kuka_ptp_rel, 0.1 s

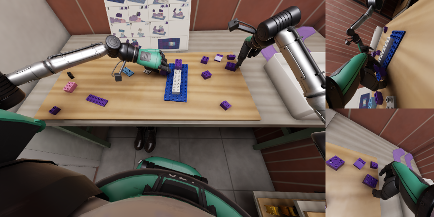R joints 60 29 -41 89 25 -85 46, 645 -185 60, 1 0 -100, 98 -22 1, 32, tips 15 14 124, 15 79 125, 6 43 74, -10 40 66, -21 39 60. L joints 66 63 -70 100 128 -39 -99, 536 138 39, 46 -34 -82, 14 94 -31, 31, tips 14 -15 124, 15 -79 126, 6 -44 75, -10 -40 66, -21 -39 60. Torso joints 210. Base. Camera 141 19 421, 46 16 -87, 25 -97 -4

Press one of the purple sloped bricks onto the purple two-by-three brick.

R: GRIP(31.8)
L: GRIP(24.4)
L: SET_thumb({thumb_x 0.0, thumb_y -1.9, thumb_z 0.0})
L: SET_index({index_x 0.0, index_y 2.0, index_z 0.0})
